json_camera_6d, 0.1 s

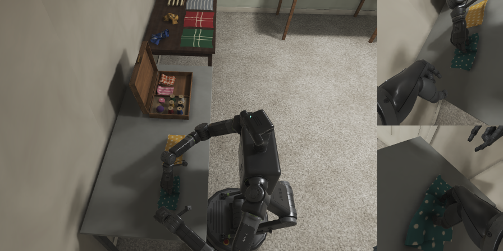R -111 393 1632, 2 62 79, -9 78 -61, 24, tips 16 20 124, 15 75 125, 6 44 72, -10 40 64, -21 39 58. L -117 490 1381, 3 62 79, 65 58 -48, 22, tips 15 -21 124, 15 -73 125, 6 -43 74, -10 -40 66, -21 -39 60. Base. Camera 2336, -2 -62 -78
{"right": {"position": [-0.111, 0.393, 1.632], "rotation": [0.996, 0.058, -0.071, -0.090, 0.785, -0.613], "gripper": 0.024, "thumb": [0.016, 0.020, 0.124], "index": [0.015, 0.075, 0.125], "middle": [0.006, 0.044, 0.072], "ring": [-0.010, 0.040, 0.064], "little": [-0.021, 0.039, 0.058]}, "left": {"position": [-0.117, 0.490, 1.381], "rotation": [0.755, -0.528, 0.389, 0.655, 0.584, -0.479], "gripper": 0.022, "thumb": [0.015, -0.021, 0.124], "index": [0.015, -0.073, 0.125], "middle": [0.006, -0.043, 0.074], "ring": [-0.010, -0.040, 0.066], "little": [-0.021, -0.039, 0.060]}, "base": [0.000, 0.000, 0.000]}

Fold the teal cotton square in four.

{"right": {"position": [-0.111, 0.394, 1.635], "rotation": [0.996, 0.058, -0.072, -0.090, 0.787, -0.611], "gripper": 0.000, "thumb": [0.017, 0.038, 0.120], "index": [0.017, 0.057, 0.121], "middle": [0.006, 0.044, 0.069], "ring": [-0.010, 0.040, 0.061], "little": [-0.020, 0.040, 0.055]}, "left": {"position": [-0.118, 0.490, 1.381], "rotation": [0.755, -0.528, 0.389, 0.655, 0.584, -0.479], "gripper": 0.022, "thumb": [0.015, -0.020, 0.124], "index": [0.014, -0.073, 0.125], "middle": [0.006, -0.043, 0.074], "ring": [-0.010, -0.040, 0.066], "little": [-0.022, -0.039, 0.059]}, "base": [0.000, 0.000, 0.000]}
